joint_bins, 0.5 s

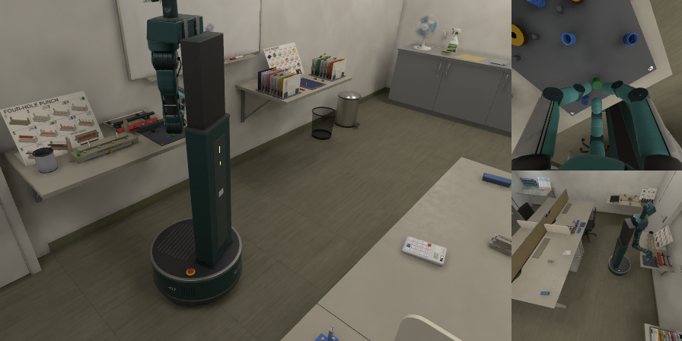R joints 64 3 111 37 -95 122, 284 -274 47, 0 0 -100, -100 -6 0, 21, tips 0 -19 153, 16 9 153, -16 9 152. Torso joints 675. Base. Camera -908 1329 950, 32 -79 -52, -92 -39 2

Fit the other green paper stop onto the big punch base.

128 126 112 127 143 117 36 128 128 128 128 128 128 128 128 128 128 128 128 128
